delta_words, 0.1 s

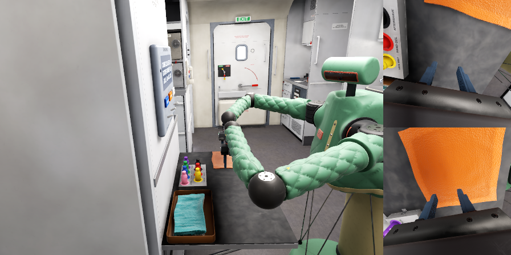R 194 610 1381, -4 100 -1, 100 4 -3, 48. L 182 607 1166, -3 100 0, 100 3 -4, 48. Base. Camera 694, -2 31 95, 100 5 0

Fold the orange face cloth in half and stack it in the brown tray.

R right 11 down 2 away 45 tipright 2 L right 10 down 4 away 45 tipright 2 B500500500
